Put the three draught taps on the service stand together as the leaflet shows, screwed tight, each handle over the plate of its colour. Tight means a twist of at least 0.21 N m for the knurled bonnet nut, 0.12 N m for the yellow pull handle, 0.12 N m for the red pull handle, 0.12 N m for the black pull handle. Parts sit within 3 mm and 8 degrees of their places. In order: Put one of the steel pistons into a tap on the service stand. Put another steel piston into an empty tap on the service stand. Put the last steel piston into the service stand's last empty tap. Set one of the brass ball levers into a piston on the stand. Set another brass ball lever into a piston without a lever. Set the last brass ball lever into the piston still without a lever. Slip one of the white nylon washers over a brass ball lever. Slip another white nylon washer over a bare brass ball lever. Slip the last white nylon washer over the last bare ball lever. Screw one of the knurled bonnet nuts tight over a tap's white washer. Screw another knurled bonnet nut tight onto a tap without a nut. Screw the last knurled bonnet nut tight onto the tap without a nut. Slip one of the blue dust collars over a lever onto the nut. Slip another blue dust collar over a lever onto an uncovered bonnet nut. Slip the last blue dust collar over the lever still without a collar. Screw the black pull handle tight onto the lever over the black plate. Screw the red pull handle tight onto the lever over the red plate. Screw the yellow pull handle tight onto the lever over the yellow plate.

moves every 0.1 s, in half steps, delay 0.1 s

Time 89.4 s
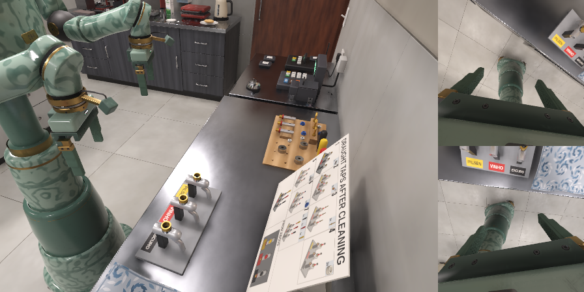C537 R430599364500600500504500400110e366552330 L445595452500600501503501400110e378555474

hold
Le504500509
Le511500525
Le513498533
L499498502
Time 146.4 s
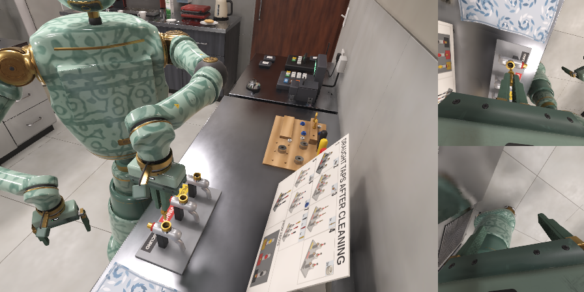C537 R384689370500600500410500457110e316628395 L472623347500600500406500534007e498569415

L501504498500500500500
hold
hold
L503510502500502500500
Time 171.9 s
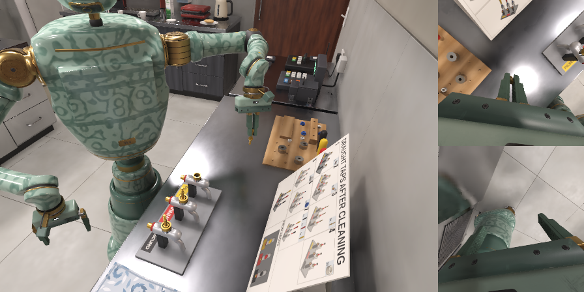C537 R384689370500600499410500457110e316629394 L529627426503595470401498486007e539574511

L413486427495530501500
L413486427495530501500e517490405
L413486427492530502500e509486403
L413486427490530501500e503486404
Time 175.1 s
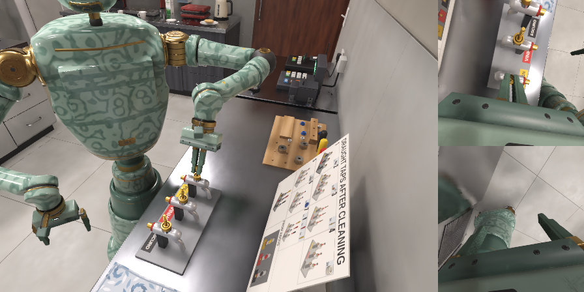C537 R384689370500600500410500457110e316629394 L488635390487592463406501535022e541578466

hold
L499496502
L499480502
L501458503
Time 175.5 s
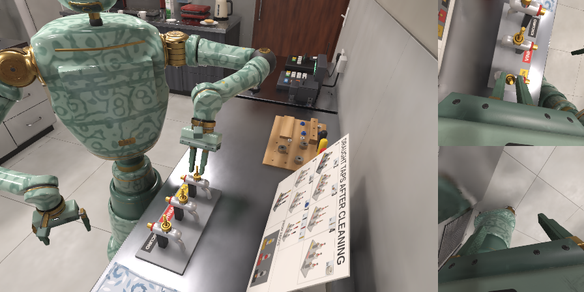C537 R384689370500600500410500457110e316629394 L488635390487592463406501535022e541578466

L509430508500498500500
L520414517502496501500
L541428536506494501500
L562456556509492501507
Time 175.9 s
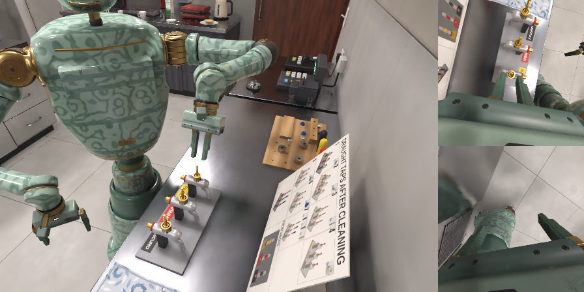C537 R384689370500600500410500457110e316629394 L493619394488593464405500532022e542570472

L577494567512490500500
L582522570512490500500
L582538570512490500500
L582540570512488500500
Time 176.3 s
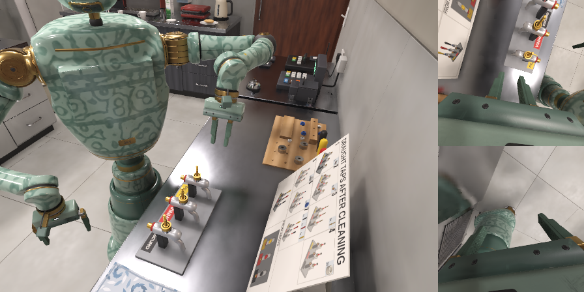C537 R384689370500600500410500457110e316629395 L507620407489595470404497526029e543571486

L582540570512488500500
L582540570513488498500
L579538570513488498500
L580538569510488499500
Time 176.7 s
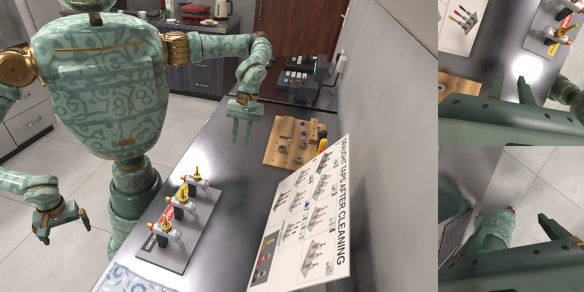C537 R384689370500600500410500457110e316629394 L526629423492597478401495517029e540574507

L580538569510490499500
L580538569511490497500
L580538569511488497500
L580538569511488497500
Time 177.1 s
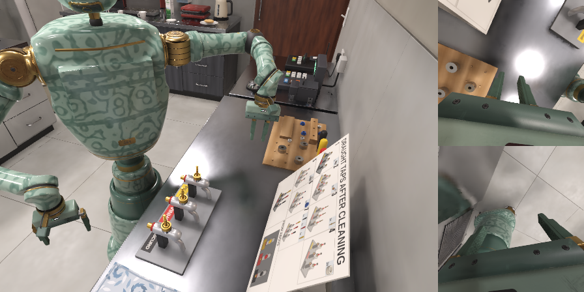C537 R384689370500600500410500457110e316629394 L543638438494599484400495508029e537575518

L580538569511488497500e487506530
Re498504496 L580538569509488496500e488508523
L580538569509488496500e494504515
Re500496500 L580536569509488496500e495502509
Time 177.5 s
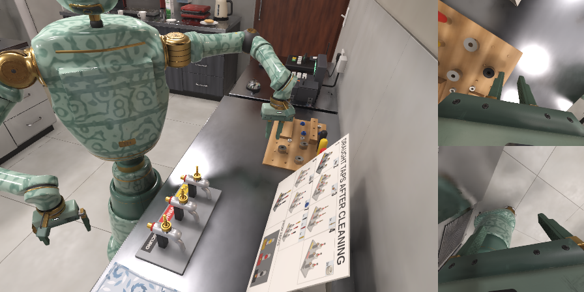C537 R384689370500600499410500457110e316629394 L560646453496600491400496499029e534576522

L579538570512488496500
L578538568510488494500
L571538561509490496500
L563536551508492495500
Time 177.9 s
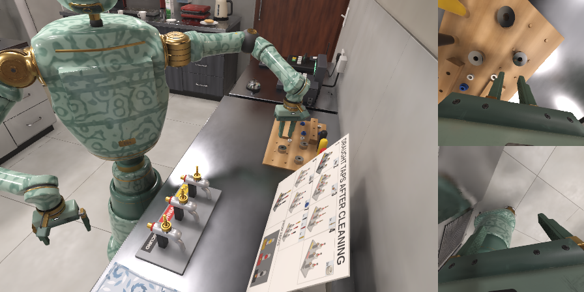C537 R384689370500600499410500457110e316629394 L576654468498600498400498491029e535576522

L541534533
L520528517502498497500
L507516504501498498500
hold
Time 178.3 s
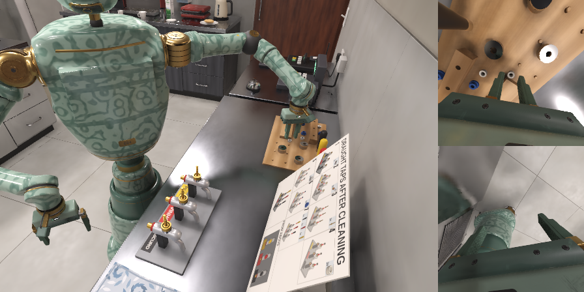C537 R384689370500600499410500457110e316629394 L582660473500600500401500488029e536577519

hold
hold
L498508499
L496516500
L497518501
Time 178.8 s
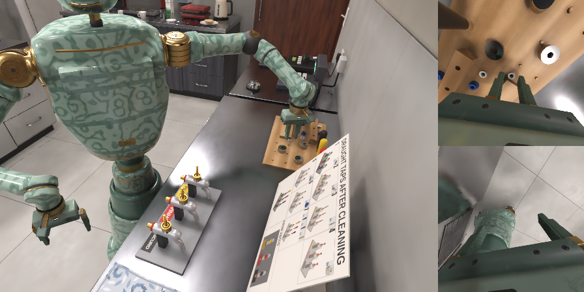C537 R384689370500600499410500457110e316629394 L582661473500600500401500488029e536577519

L499514502
L500508500
hold
L498500499
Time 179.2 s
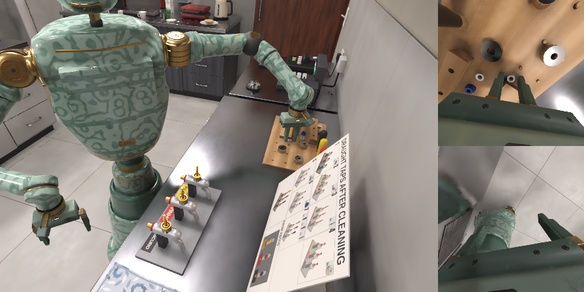C537 R384689370500600499410500457110e316629394 L582664473500600500401500488029e536577518

L500500500501500498483
hold
hold
hold
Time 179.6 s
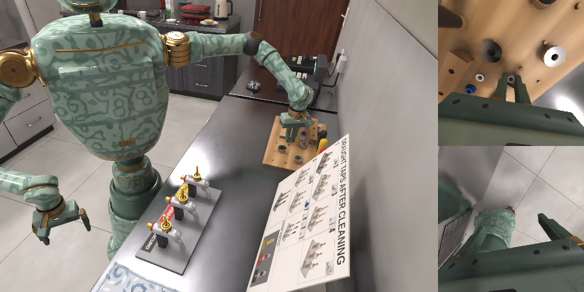C537 R384689370500600499410500457110e316629394 L582664473501600501401501488016e536577518

L497496501
L499488502500500500495
L500478500
L498476499
